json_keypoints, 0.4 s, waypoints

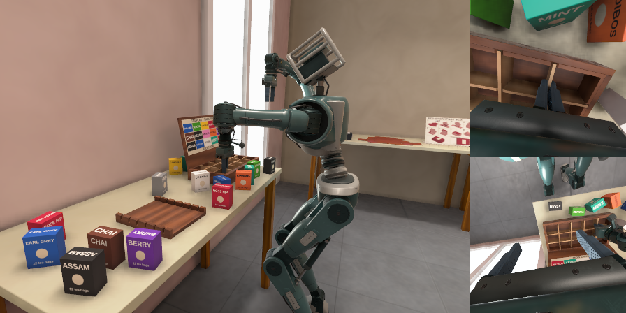R 298 -187 400, 0 0 -100, 0 100 0, 110. L 440 94 51, -1 0 -100, 8 100 0, 4. Base. Camera -45 1246 405, 34 -91 -22, -93 -36 2
{"right": {"points": [297.6, -187.5, 520.0, 297.8, -252.4, 399.9, 297.8, -122.4, 400.0]}, "left": {"points": [441.2, 93.7, 171.5, 441.3, 105.7, 51.5, 439.5, 81.9, 51.5]}, "base": [0.0, 0.0, 0.000]}

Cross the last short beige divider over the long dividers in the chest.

{"right": {"points": [298.3, -187.3, 519.9, 298.5, -252.2, 399.8, 298.4, -122.2, 399.9]}, "left": {"points": [443.5, 93.9, 159.4, 442.0, 104.3, 39.5, 440.6, 84.4, 39.4]}, "base": [-0.1, -0.1, 0.000]}
